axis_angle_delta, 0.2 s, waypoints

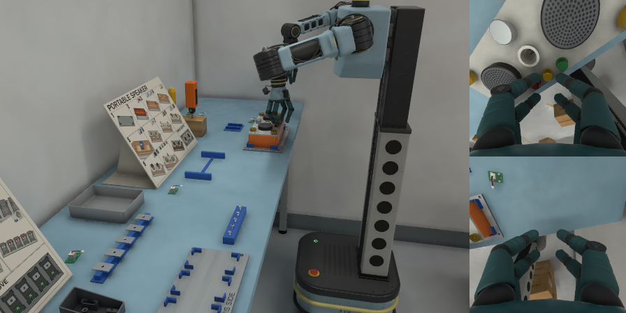R 320 -331 177, 0 0 -100, -20 -98 0, 26, tips 18 -21 131, 19 21 131, -19 21 131, -19 -21 131. L 317 13 88, -10 9 -99, -66 -75 0, 22, tips 19 19 131, 19 -19 131, -19 -19 131, -19 19 131. Base. Camera 158 1613 597, 20 -90 -39, -98 -21 -1

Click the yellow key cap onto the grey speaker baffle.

right position: 0.1 0.0 0.0; rotation: 0.61 0.79 0.03 0.2; gripper: 2.6; thumb: 0.0 -0.1 0.0; index: 0.0 0.0 0.0; middle: 0.0 0.1 0.0; ring: 0.0 0.0 0.0
left position: 0.0 0.2 0.4; rotation: 0.08 0.00 1.00 0.8; gripper: 2.6; thumb: 0.0 0.1 0.0; index: 0.0 -0.1 0.0; middle: 0.0 -0.2 0.0; ring: 0.0 0.2 0.0
base: 0.0 -0.1 0.0
